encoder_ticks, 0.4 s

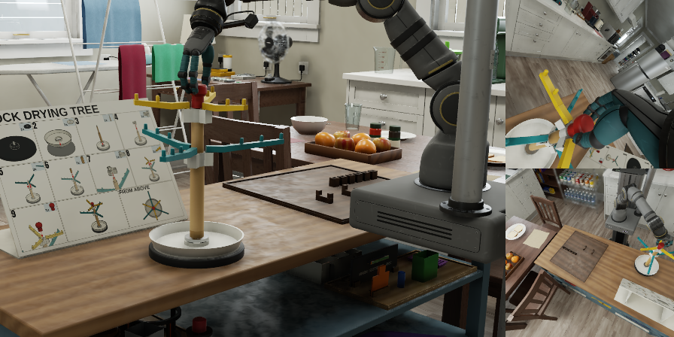R joints -28 32 15 63 28 73 -73, 392 388 331, 0 0 -100, -32 95 0, 31, tips 12 15 105, 18 59 106, 3 58 106. Torso joints 579. Base. Camera -714 1361 495, 68 -70 -21, -71 -70 2
1726,2411,2217,2761,2362,2883,1213,31,12,15,105,18,59,106,3,58,106,579,0,0,2048

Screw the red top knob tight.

1662,2266,2150,2964,2316,2642,1515,13,14,29,102,17,51,104,4,54,104,579,0,0,2048
